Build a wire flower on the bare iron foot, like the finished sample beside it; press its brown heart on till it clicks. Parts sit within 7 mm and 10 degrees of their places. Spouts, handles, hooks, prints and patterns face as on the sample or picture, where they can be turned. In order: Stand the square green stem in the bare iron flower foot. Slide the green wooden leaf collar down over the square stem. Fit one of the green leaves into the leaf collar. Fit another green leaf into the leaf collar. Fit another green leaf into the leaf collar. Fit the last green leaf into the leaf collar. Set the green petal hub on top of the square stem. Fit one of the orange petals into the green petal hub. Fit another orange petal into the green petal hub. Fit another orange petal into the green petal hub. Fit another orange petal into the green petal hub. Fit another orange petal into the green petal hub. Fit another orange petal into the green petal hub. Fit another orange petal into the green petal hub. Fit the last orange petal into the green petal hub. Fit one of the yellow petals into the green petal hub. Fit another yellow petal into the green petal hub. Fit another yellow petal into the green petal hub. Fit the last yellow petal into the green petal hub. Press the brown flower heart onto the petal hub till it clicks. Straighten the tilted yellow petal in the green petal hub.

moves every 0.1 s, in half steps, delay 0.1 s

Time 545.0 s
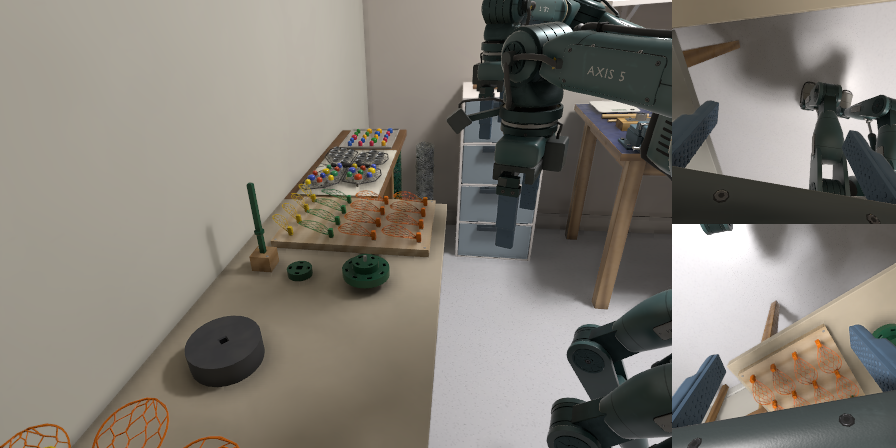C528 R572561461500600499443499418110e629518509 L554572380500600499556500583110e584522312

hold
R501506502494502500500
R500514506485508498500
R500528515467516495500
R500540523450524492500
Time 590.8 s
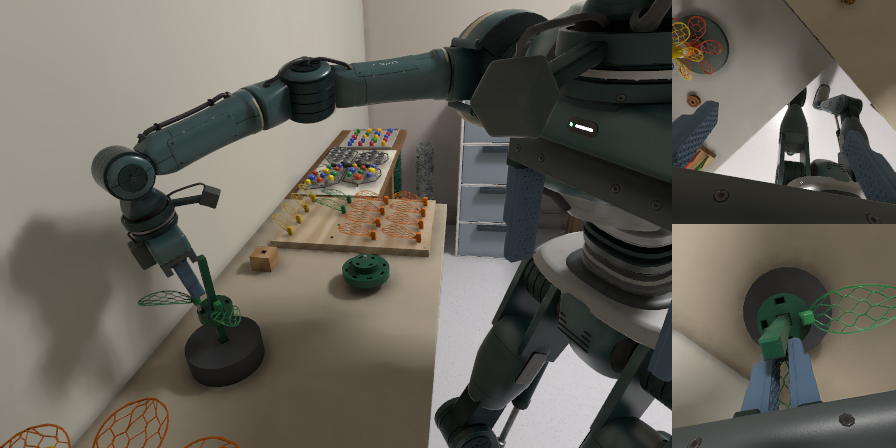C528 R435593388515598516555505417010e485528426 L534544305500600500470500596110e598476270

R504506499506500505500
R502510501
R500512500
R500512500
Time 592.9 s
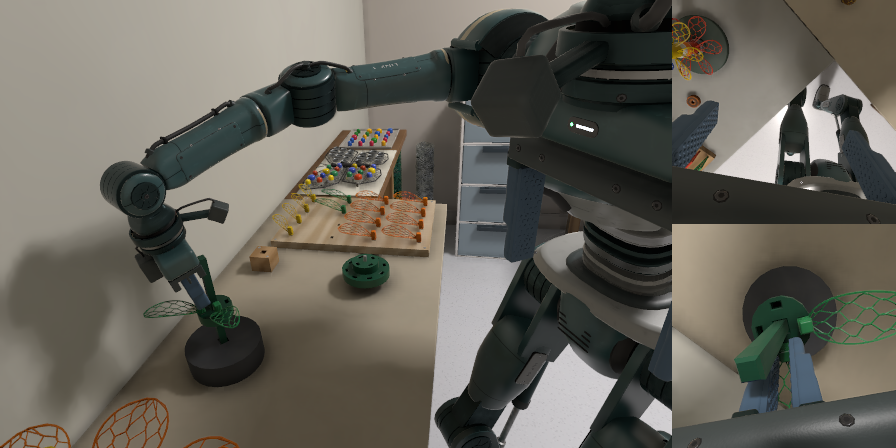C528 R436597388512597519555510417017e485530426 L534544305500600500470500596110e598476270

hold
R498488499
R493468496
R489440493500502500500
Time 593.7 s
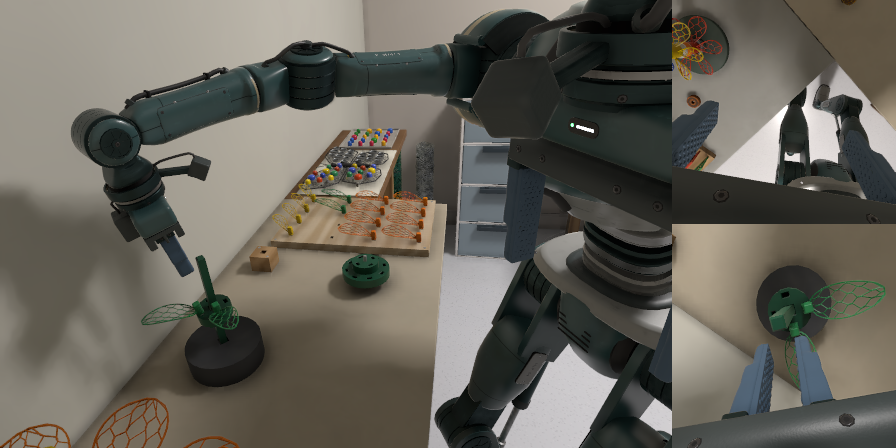C528 R434578388513597518552509415026e485523424 L534544305500600500470500596110e598476270

R545458595499520496500e506458632
R559488616501524496500e515476650
R565510622500526494500e527494646
R565524621500528492500
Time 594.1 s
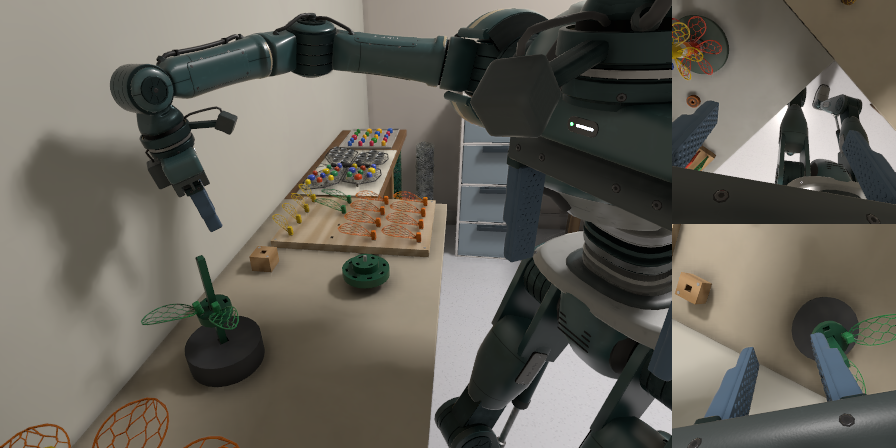C528 R446571412519597515536508407048e488514456 L534544305500600500470500596110e598476270

R563532621498530492500
R561536622498532492500
R559540620498530492500
R557544621498530492500
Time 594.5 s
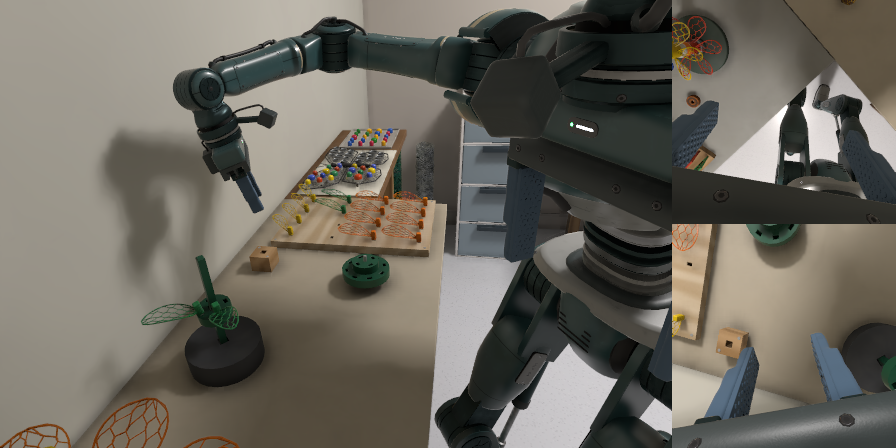C528 R457577434525596509517505402048e496518476 L534544305500600500470500596110e598476270

R557546621498530492500
R556546619498530492500
R554546618498528492500
R554546618498526492500
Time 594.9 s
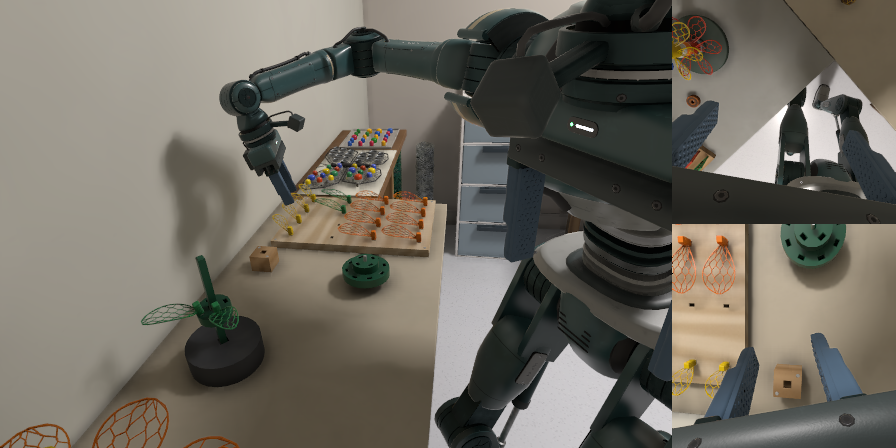C528 R471588462532595500493502400048e517526500 L534544305500600500470500596110e598476270

R553546616498524492500
R552548618498522494500
R551548616499518496500
R551548616499514496500
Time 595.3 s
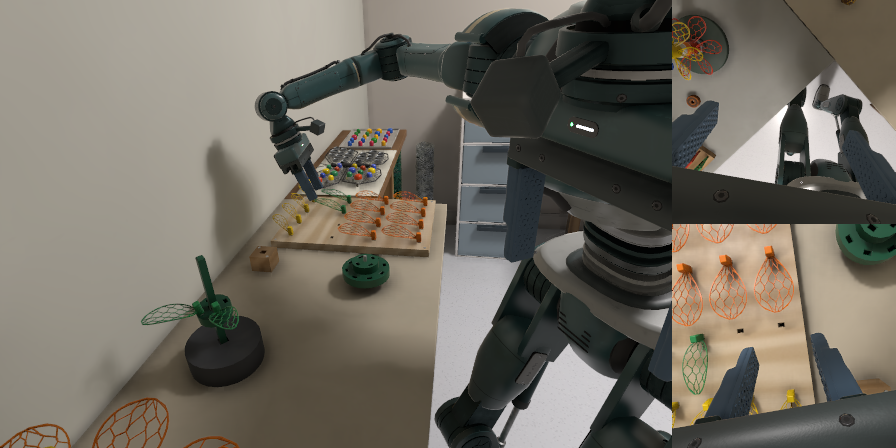C528 R481597484535593493479500402048e529529507 L534544305500600500470500596110e598476270

R554550620
R549548611499502498500e541510511
R542542594e529508506
R530538566e513506502
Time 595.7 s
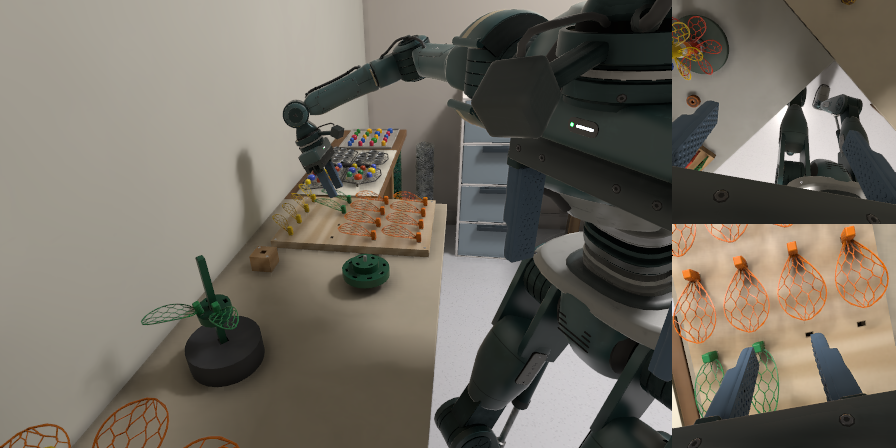C528 R492609510536593490474500404048e542532512 L534544305500600500470500596110e599476270

R516538533502498499500e498502499
R505530509
hold
hold
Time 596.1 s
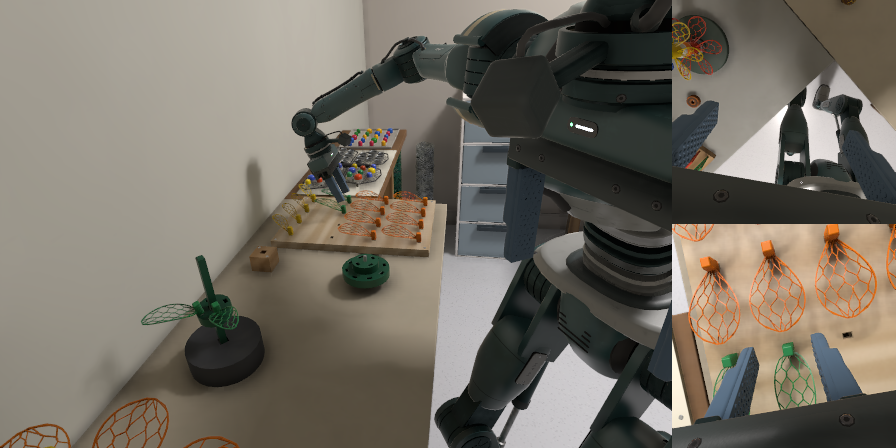C528 R495615514537592490474500403048e541532511 L534544305500600500470500596110e598476270

hold
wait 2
R498500499
hold
hold
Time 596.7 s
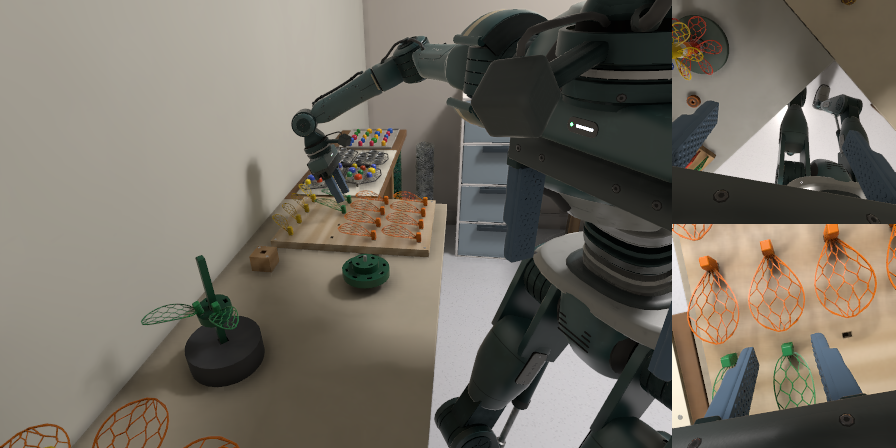C528 R494615514537593491474500403048e541532511 L534544305500600500470500596110e598476270

hold
R500514500499502498472
R502526499498502499500
R500530500
R500526500
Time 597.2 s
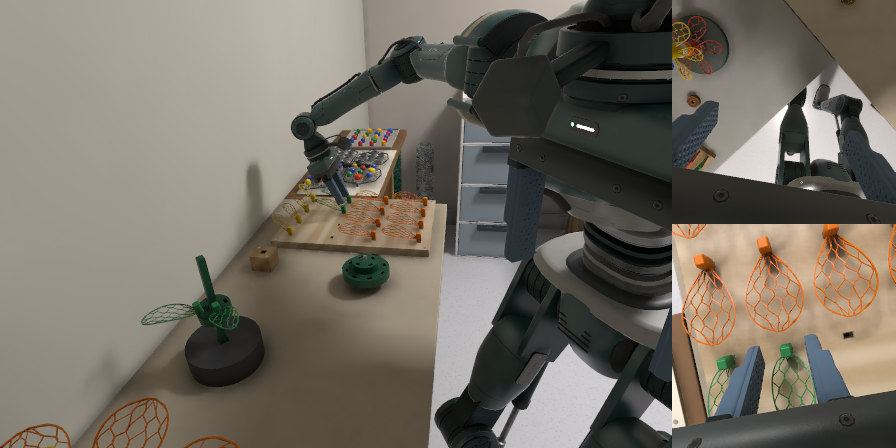C528 R494618514537592489473500404028e539532511 L534544305500600500470500596110e598476270

R500522500
R502518499500500500489
R500510500
hold
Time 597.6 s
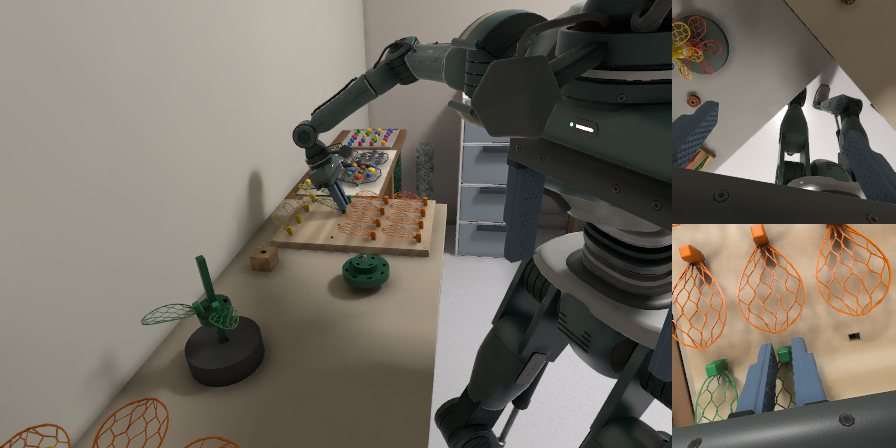C528 R495622514537592489473500404011e537532510 L534544305500600500470500596110e598476270

hold
R498500501500500500497
R498482501
R498458499500496500500
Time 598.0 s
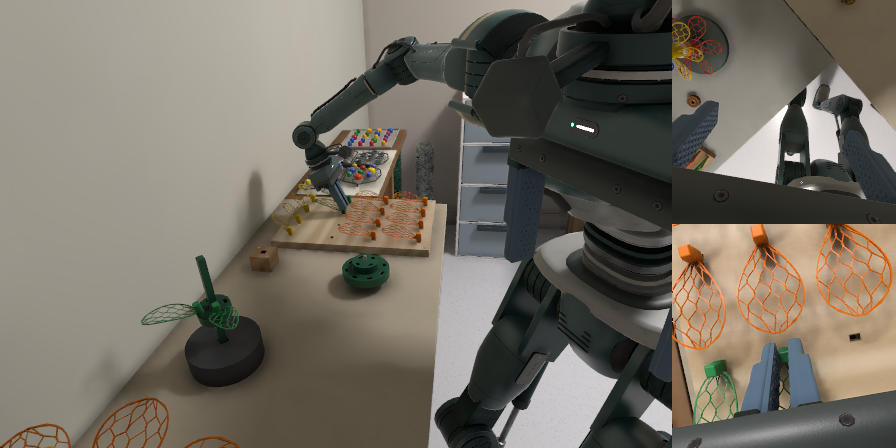C528 R494621514538592489473500404010e537532510 L534544305500600500470500596110e598476270

R493424492498478501500
R490402482500456500500
R480400462501436502500
R468410441500422500500
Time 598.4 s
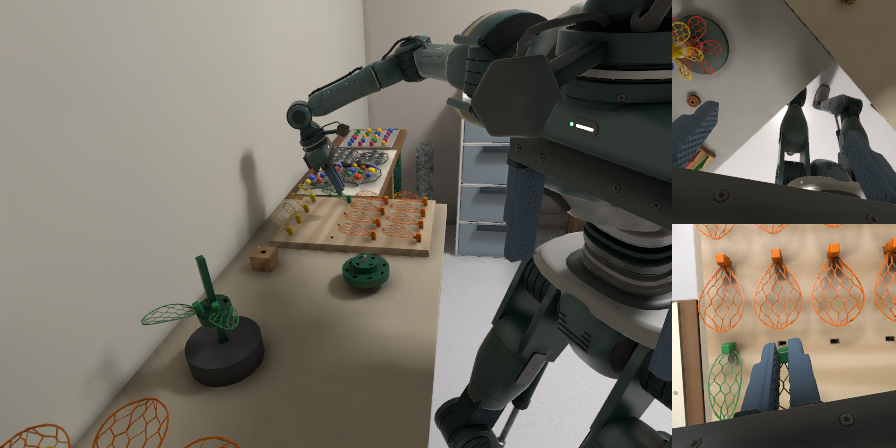C528 R492603510538592500502499400010e543531512 L534544305500600500470500596110e598476270

R462430428500416500500
R459446418500414500500
R459460418500416500500
R459470418500416500500
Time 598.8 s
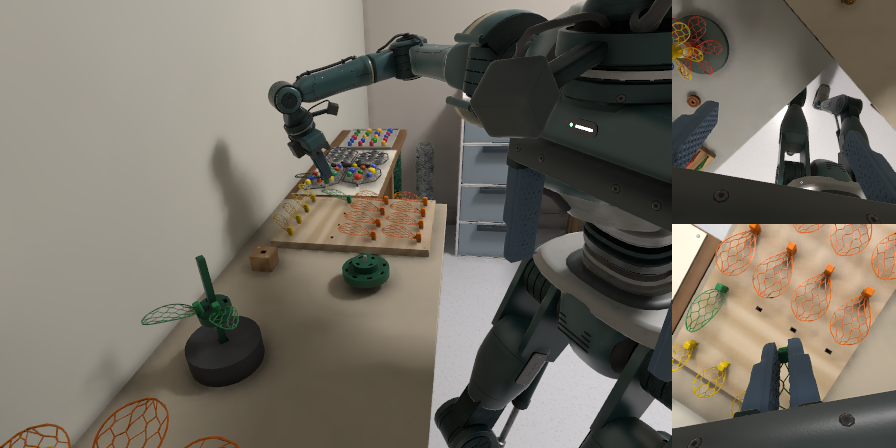C528 R485591496532593520554500416010e538530510 L534544305500600500470500596110e598476270

R460476420498414501500
R460480420498414501500
R460482420498416499500
R460484420498416499500e458486477
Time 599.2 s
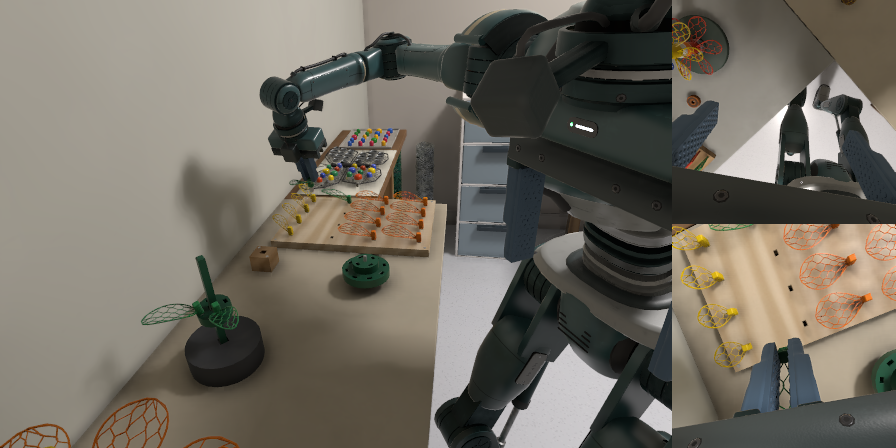C528 R475586477511593535596500471010e526529505 L534544305500600500470500596110e598476270

R462484420498416501500e462484476
R464484419498416501500e467486479
R465486417498416499500
R465484417498416499500
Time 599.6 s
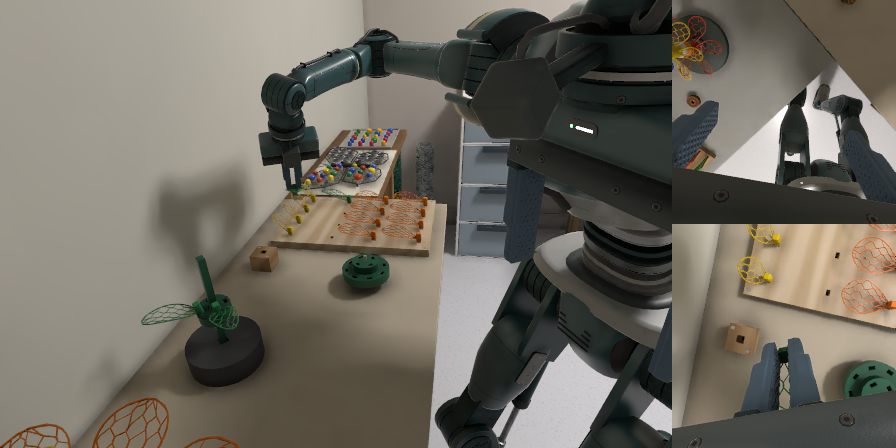C528 R467582459489593534594500533010e518526500 L534544305500600500470500596110e598476270

R466486414498416499500
R468486412498414499500
R467486410500414500500
R468486407500416500500e469484472
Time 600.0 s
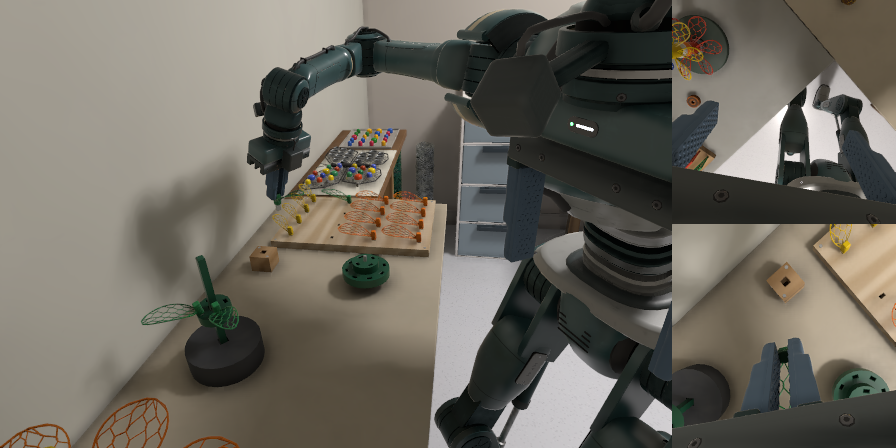C528 R460579441472594520557500582010e511524495 L534544305500600500470500596110e598476270

R469486401499416498500
R469486396499414498500
R470492392499414498500
R468500386499416498500
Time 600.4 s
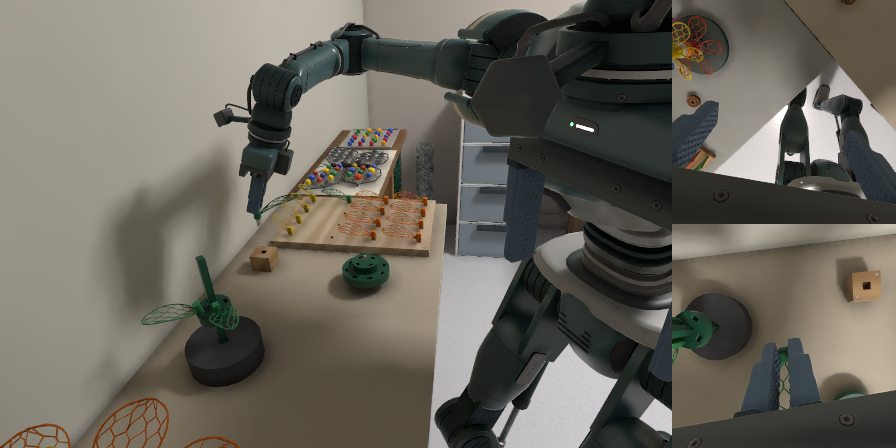C528 R453577419467594500498499600010e503522487 L534544305500600500470500596110e598476270

R468518384499420498500
R468536391499428498500e456506436
R472552419498448501500
R477560450498470501500
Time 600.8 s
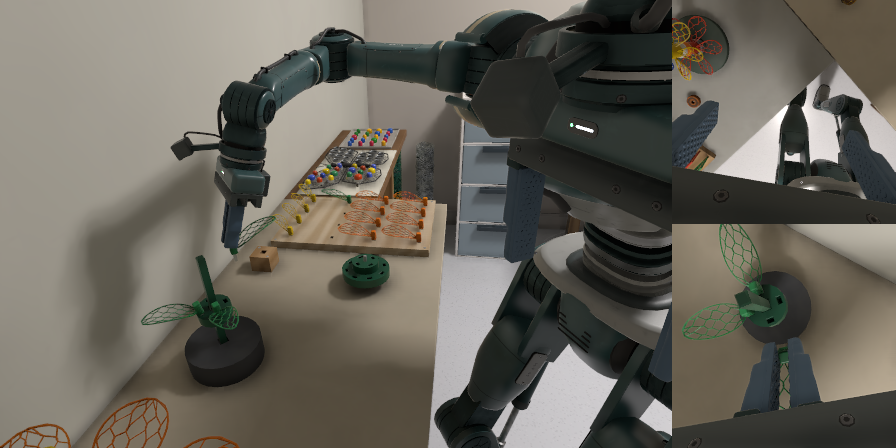C528 R446583397472595484450500587010e493523473 L534544305500600500470500596110e599476270

R485558477500486500500
R489544493
R495524497
hold
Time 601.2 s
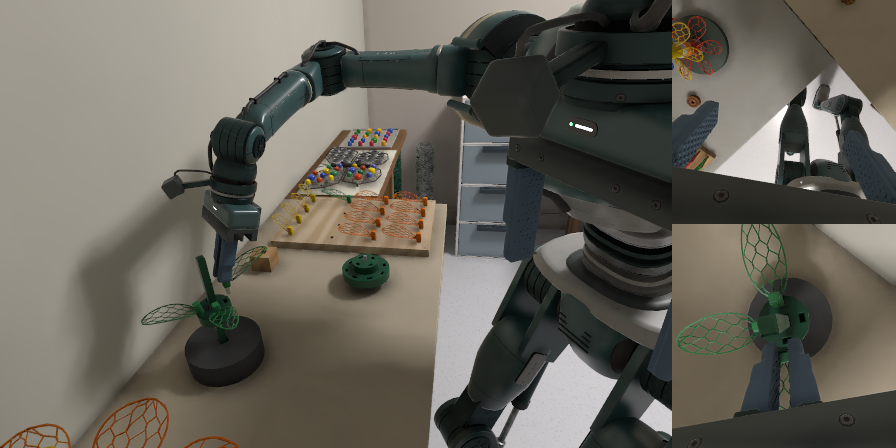C528 R444592394473595482444500583010e491527469 L534544305500600500470500596110e599476270

hold
R501500502
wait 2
R501500502
hold
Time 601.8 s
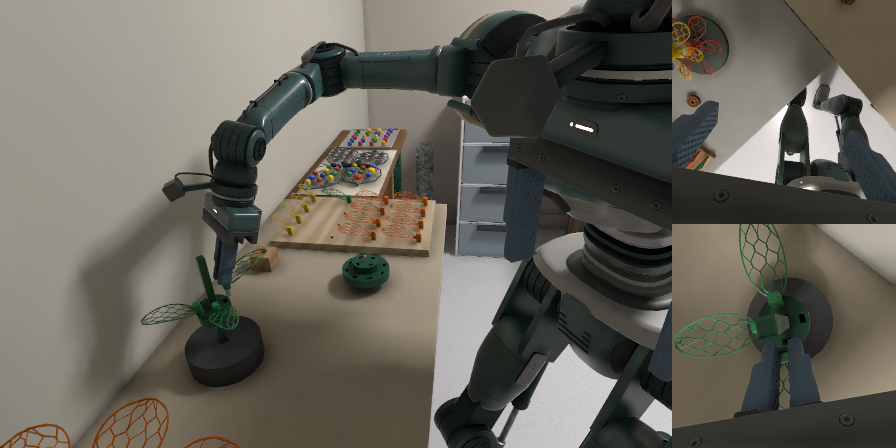C528 R444592394473595482445500583010e491527470 L534544305500600500470500596110e599476270

R501500502
hold
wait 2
R499500498502500499500
R497502497506500498500
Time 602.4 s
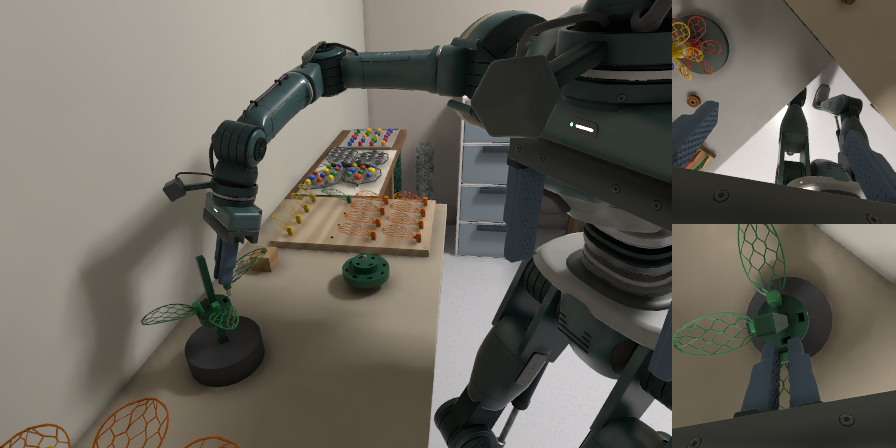C528 R444592394473595482445500583010e491527470 L534544305500600500470500596110e599476270

R494504493510500497500
R494504493512500497500
R496502493514500498500
R494502493514500498500
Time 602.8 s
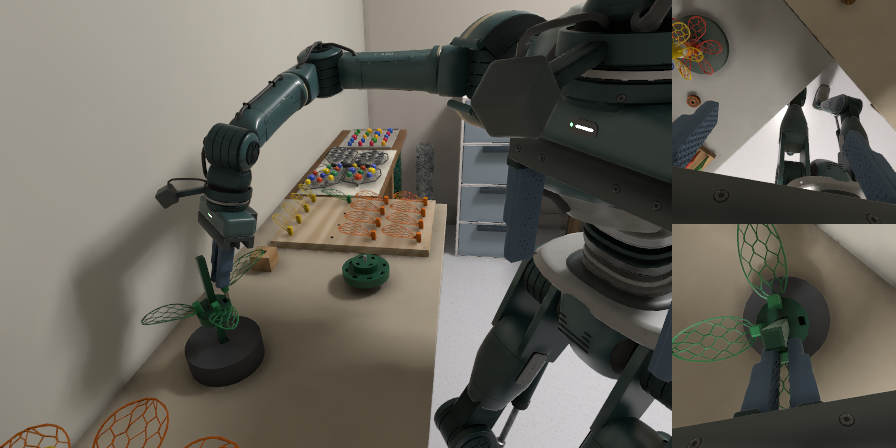C528 R443593393475596490445494583010e489527464 L534544305500600500470500596110e599476270

R494504495510500497500
R498508499506500498500
R500510500
R501512502
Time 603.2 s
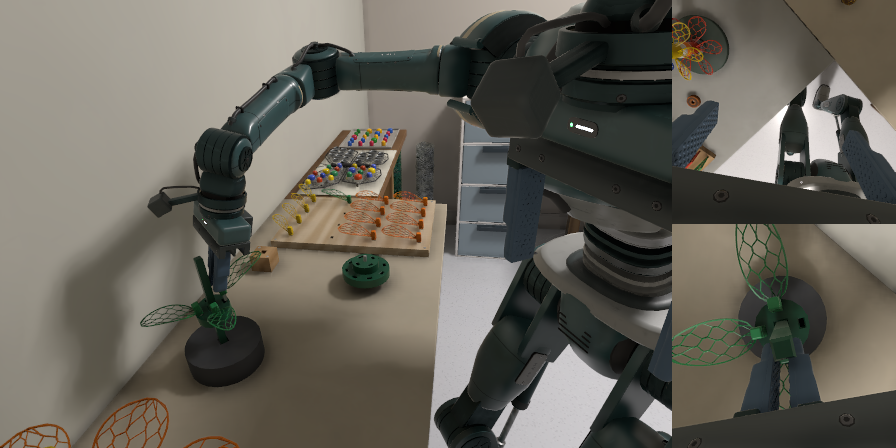C528 R442594392476597495444490583010e488527461 L534544305500600500470500596110e599476270

R501512502
R501512502
R501514502
R500500500
